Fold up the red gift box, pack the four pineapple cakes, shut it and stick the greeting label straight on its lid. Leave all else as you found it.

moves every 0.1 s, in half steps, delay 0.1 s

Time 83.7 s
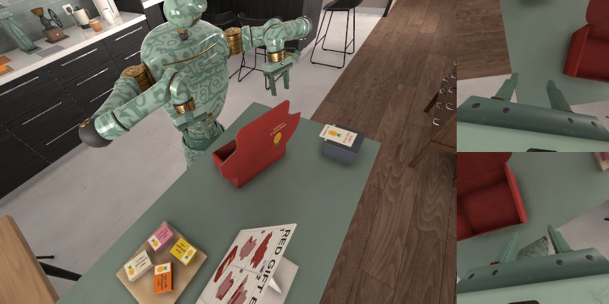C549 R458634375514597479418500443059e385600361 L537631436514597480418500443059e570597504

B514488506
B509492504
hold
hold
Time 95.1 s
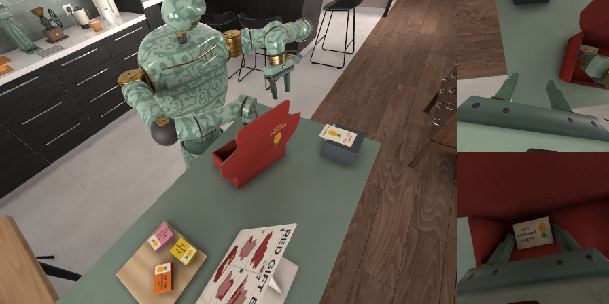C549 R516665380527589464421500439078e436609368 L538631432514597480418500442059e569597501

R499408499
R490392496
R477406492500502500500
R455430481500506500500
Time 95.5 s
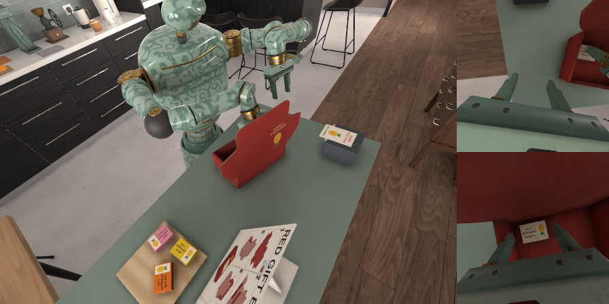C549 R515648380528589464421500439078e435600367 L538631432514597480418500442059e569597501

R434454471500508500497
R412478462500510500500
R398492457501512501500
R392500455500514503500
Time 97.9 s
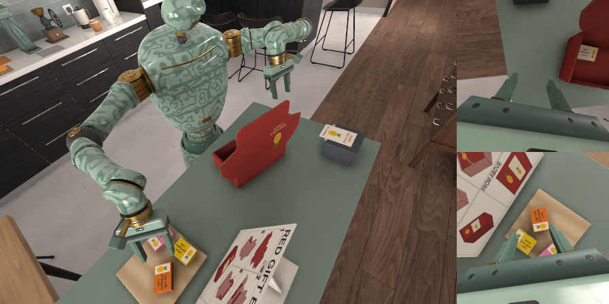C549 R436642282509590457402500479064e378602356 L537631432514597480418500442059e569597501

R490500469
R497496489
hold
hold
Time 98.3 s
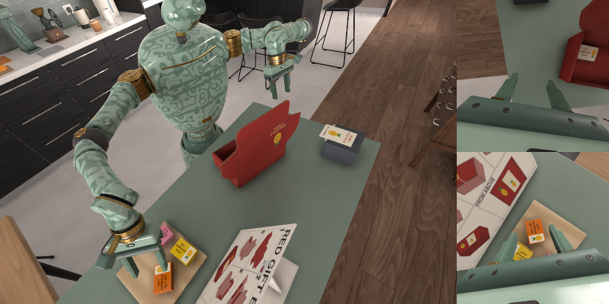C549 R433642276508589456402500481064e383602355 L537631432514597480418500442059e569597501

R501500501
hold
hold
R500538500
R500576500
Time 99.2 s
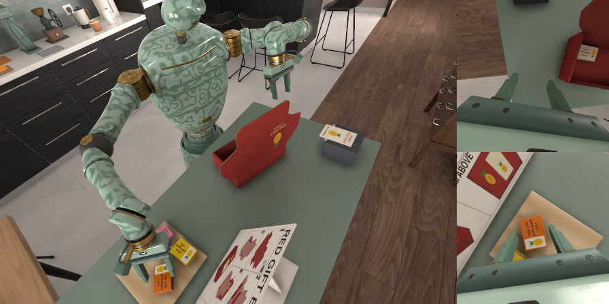C549 R434659275508589456402500481064e382609356 L537631432514597480418500442059e569597501

R500524500
hold
hold
R499496501500500500482
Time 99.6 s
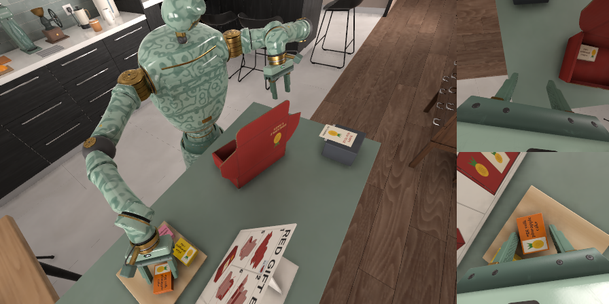C549 R434664275508589456402500481064e383612356 L538631432514597480418500442059e569597501

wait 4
R499498501500500500496
hold
hold
hold
R500456500
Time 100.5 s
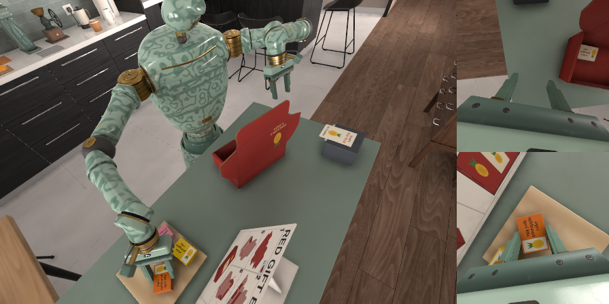C549 R434664275508589456402500481049e383612356 L538631432514597480418500442059e569597501

R501414501e497458497
R505400513
R512418528500498500500
R523444549500494500500
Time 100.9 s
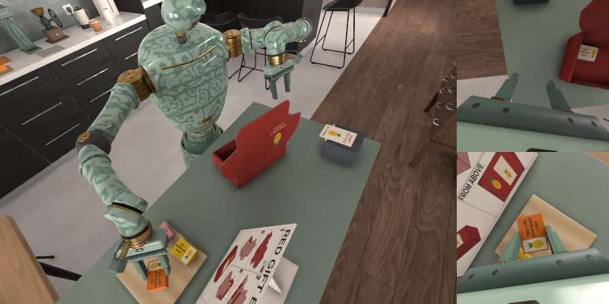C549 R434648277509589455402500481049e381604356 L538631432514597480418500442059e569597501

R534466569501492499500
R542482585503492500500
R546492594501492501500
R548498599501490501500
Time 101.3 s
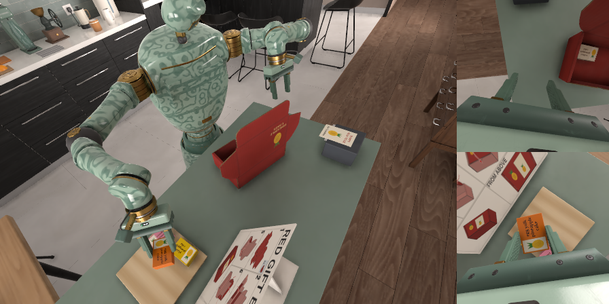C549 R440642289511589456403500476049e376602356 L537631432514597480418500442059e569597501

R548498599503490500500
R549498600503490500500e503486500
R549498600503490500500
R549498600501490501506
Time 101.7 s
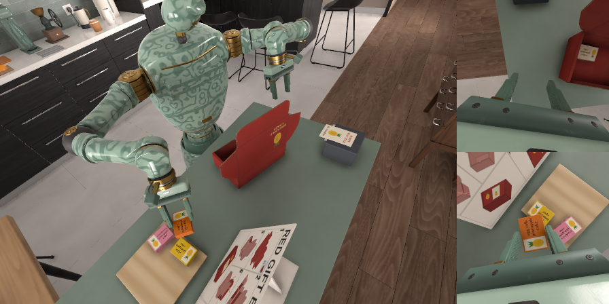C549 R450641309514589456405500470050e375601357 L537631432514597480418500442059e569597501

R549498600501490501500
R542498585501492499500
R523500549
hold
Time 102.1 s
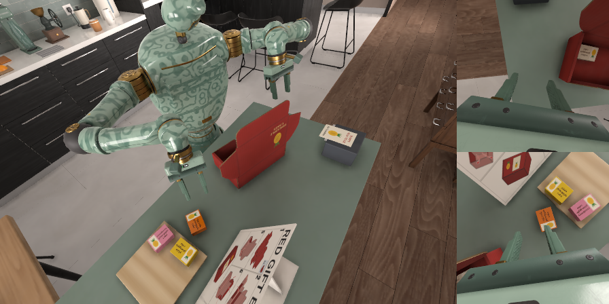C549 R460640330517589457407500463046e379598356 L538631432514597480418500442059e569597501

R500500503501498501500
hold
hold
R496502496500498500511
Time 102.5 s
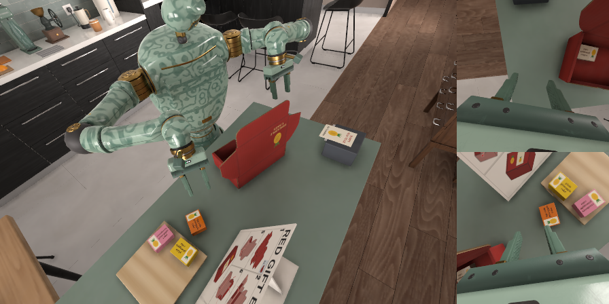C549 R461641330517589458407500463046e379598356 L538631432514597480418500442059e569597501

R479514464500494500500
R462530432500488500516
R458552428500488500500
R465566446499490499500
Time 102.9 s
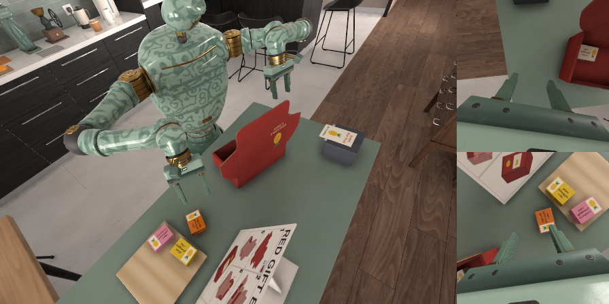C549 R457644323518589459409500459064e375601357 L538631432514597480418500442059e569597501

R482574472
R493574490
R497566500
R500550503
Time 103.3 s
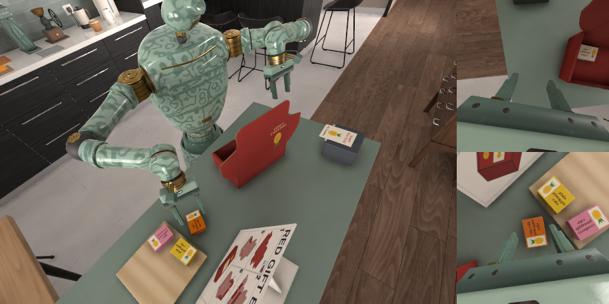C549 R452658316520589460411500455064e371609358 L538631432514597480418500442059e569597501

R500528503
hold
hold
R500498500500500500482
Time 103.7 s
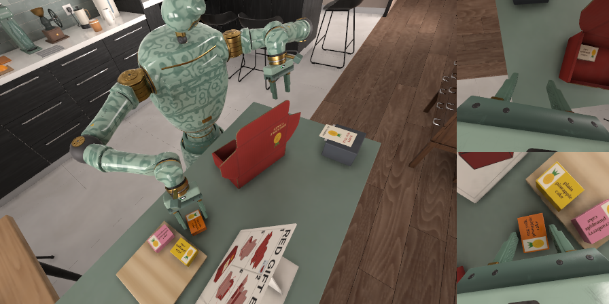C549 R452666316520589459411500455064e371612358 L538631432514597480418500442059e569597501

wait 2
R499498501
hold
R499498501500500500496
hold
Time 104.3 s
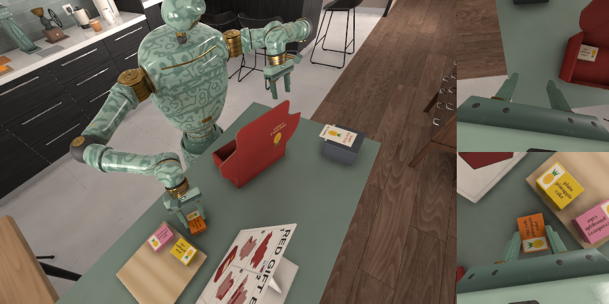C549 R452666316520589460411500455049e371612358 L538631432514597480418500442059e569597501

hold
R500454500
R501410501
R506396511500498500500
R512410525e506456497
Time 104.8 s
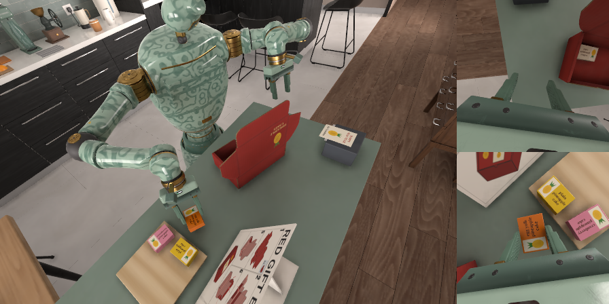C549 R453654316521589459411500455049e371609358 L538631432514597480418500442059e569597501

R524434544500494500500
R535456565500492500500
R544474585500488500500
R552486594501488501500
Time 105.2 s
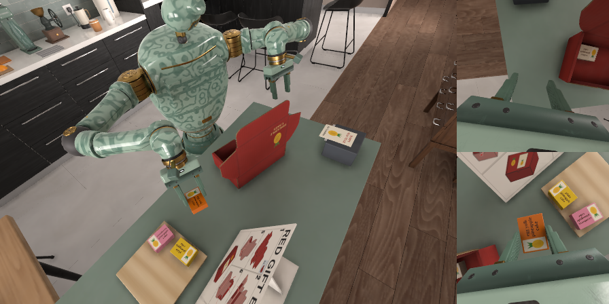C549 R458642327523589460413500451049e373602357 L538631432514597480418500442059e569597501

R556492595501488501500
R559494593503488500500
R566494588501490499500
R573496581500492500500
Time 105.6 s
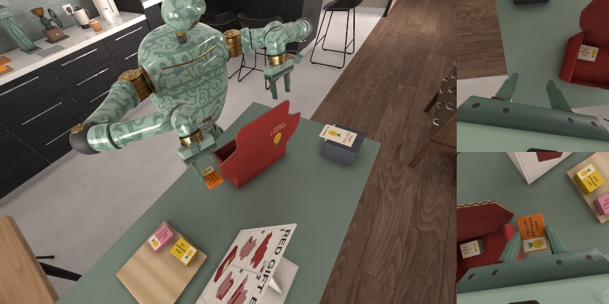C549 R470640346526589463418500443049e383599356 L538631432514597480418500442059e569597501

R581496572500494500500
R586496566500494500500
R584498559
R577498552
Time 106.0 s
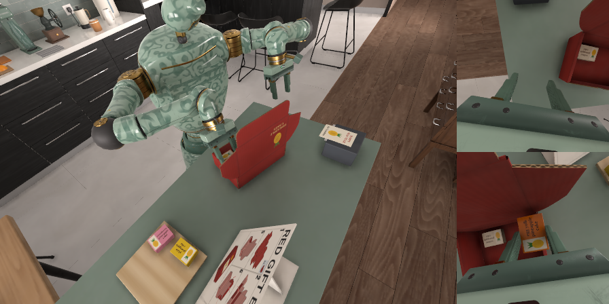C549 R487640361527589464420499440049e402595356 L538631432514597480418500442059e569597501

R552498535500498497500
R526498519
hold
R501498501
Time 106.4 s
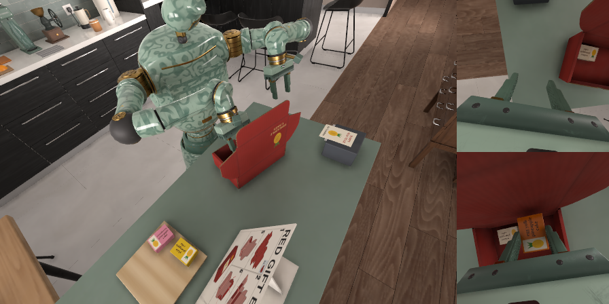C549 R497640367528589464421500439049e414594358 L538631432514597480418500442059e569597501

R500498500
hold
hold
R499534499
R497570500
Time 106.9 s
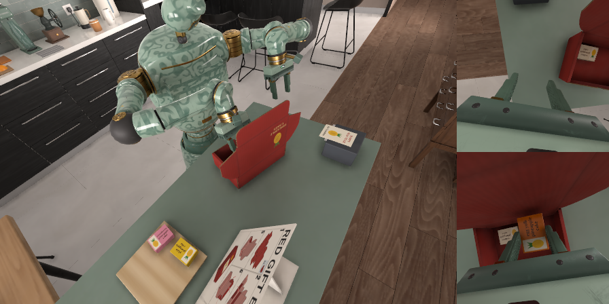C549 R497640367528589464421500439049e415594359 L538631432514597480418500442059e569597501

R497584500
R497574500
R499560501
R499548501
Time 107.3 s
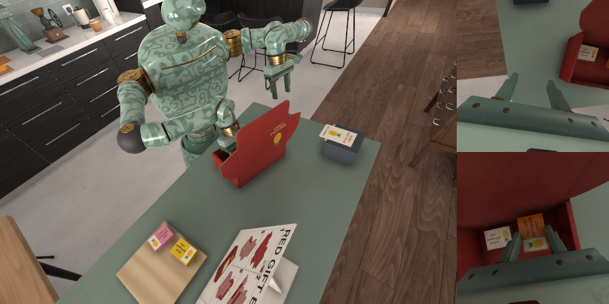C549 R497657367528589464421500439049e415604358 L538631432514597480418500442059e569597501

R499538501
R499530501500500500510
R499518501500500500509
hold
